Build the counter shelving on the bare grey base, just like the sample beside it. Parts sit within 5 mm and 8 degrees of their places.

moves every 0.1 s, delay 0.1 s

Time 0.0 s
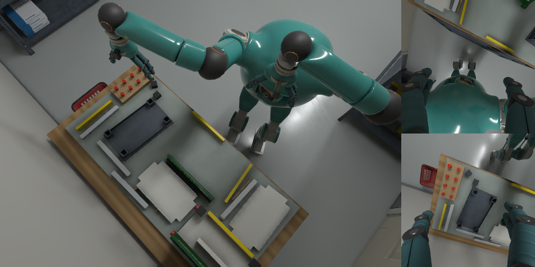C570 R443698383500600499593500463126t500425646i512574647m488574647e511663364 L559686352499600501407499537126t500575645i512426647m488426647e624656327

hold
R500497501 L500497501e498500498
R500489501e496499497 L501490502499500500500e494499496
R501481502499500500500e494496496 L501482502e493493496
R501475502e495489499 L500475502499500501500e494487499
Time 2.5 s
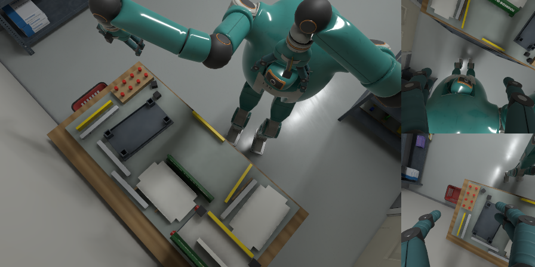C570 R440673393487590542590529466095t500442646i512554647m488554647e514654364 L560662353499600500407499537126t500575645i512426647m488426647e622638331

R502487512537502507500t500506500i500489500m500489500e506541480
R506483507537502506500t500507500i500488500m500488500
R510480503537503505500t500508500i500488500m500488500
R514479500536504503500t500509500i500488500m500488500
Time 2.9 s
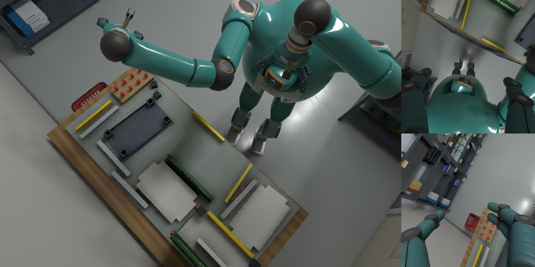C570 R442666398482553583585551486073t500450646i512540647m488540647e517672356 L559662352499600500407499537126t500575645i512426647m488426647e621639330

R518477493536506502500t500509500i500488500m500488500
R523476487536509501500t500509500i500488500m500488500
R527476481536512501500t500510500i500489500m500489500
R531477477535514501500t500512500i500494500m500494500
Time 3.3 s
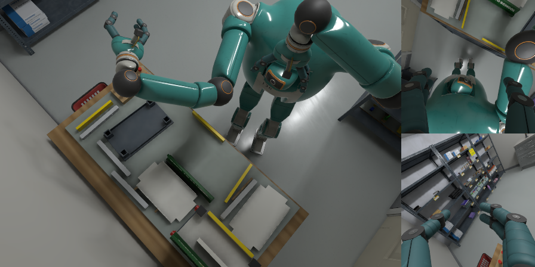C570 R452654393493502600584555505047t500461646i512525647m488525647e517691354 L559662352499600500407499537126t500575645i512426647m488426647e621639330

R535480472532517502500t500512500i500496500m500496500
R538483467530521503500t500512500
R540487463528524505500t500506498i500494498m500494498
R541492460525527507500t500503500i500499500m500499500
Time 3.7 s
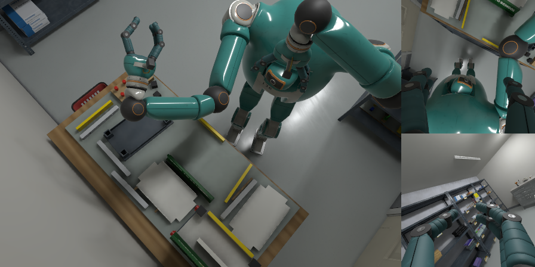C570 R469645379522458588583555506029t500475645i512521646m488521646e515706356 L560662352499600500407499537126t500575645i512426647m488426647e621639330

R541499458521530509500t500502500i500501500m500501500
R540504458517531511500
R536511457513532514500e468520519
R532516456510532517500t500501500e458521527
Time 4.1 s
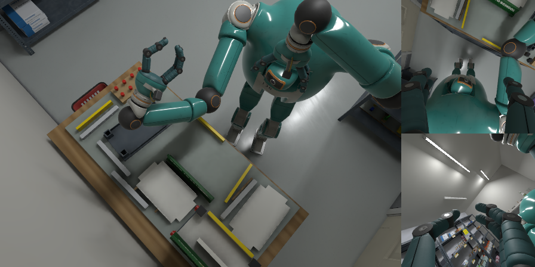C570 R487646359562445555572568487028t500477645i512521646m488521646e506715361 L560662352499600500407499537126t500575645i512426647m488426647e621639330

R526523457506532519500e455514530
R520527458503531521500e457506530
R512530461501530524500e457497531
R504533463499529526500e458490531
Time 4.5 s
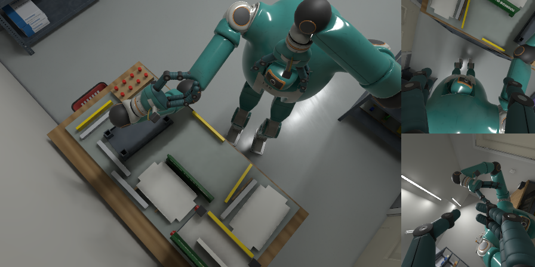C570 R497659339593467516537587467027t500477645i512522646m488522646e488718374 L559662352499600500407499537126t500575645i512426647m488426647e622639330

R495533466496526528500e461482530
R488535468495524529500e465479529
R480535471494522530500e469474529
R473534474494520532500e473470528
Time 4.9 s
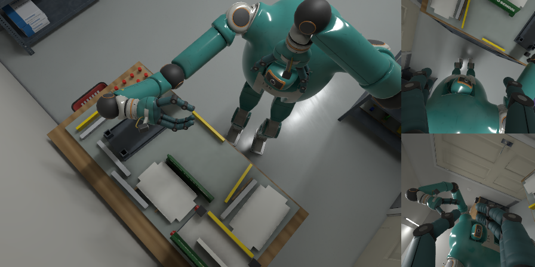C570 R493676324598508482485589457027t500477645i512522646m488522646e474710386 L559662352499600500407499537126t500575645i512426647m488426647e621639330

R466534477495518534500e477466526
R461535480496515535500e483470520
R457534483497512536500e491474511
R457536484499509536500
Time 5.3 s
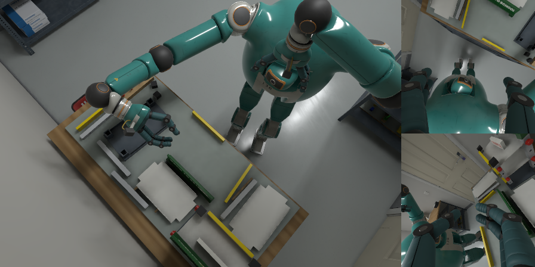C570 R476693314576552460435565462027t500477645i512522646m488522646e467697394 L559662352499600500407499537126t500575645i512426647m488426647e621639330

R458534487501505536500
R461538488504502536500
R469541487508498536500
R479545485511494535500
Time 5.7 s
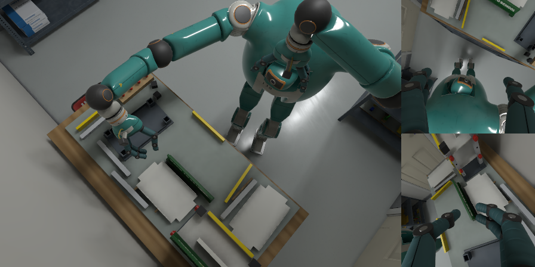C570 R458710309537585463409525466027t500477645i512522646m488522646e468691392 L559662353499600500407499537126t500575645i512426647m488426647e621639330

R494548482513490533500
R507550481515487530500
R519548481514485525500
R525543482512486520500
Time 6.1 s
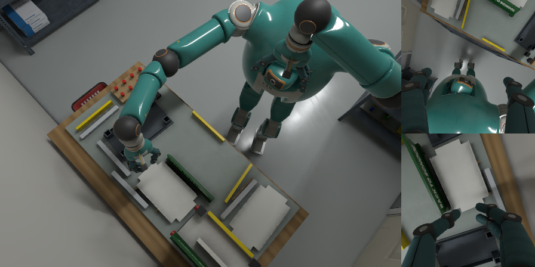C570 R459732302500599486413493451027t500477645i512522646m488522646e476693381 L560662352499600500407499537126t500575645i512426647m488426647e621639330

R521533483508491512500
R513523484504496505500
R505512490
hold
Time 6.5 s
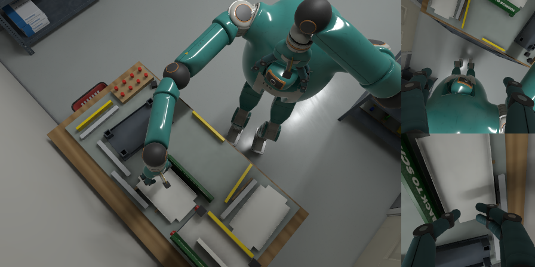C570 R465743296490599493419488443027t500477645i512522646m488522646e483696373 L560662352499600500407499537126t500575645i512426647m488426647e621639330

hold
hold
hold
B500498501
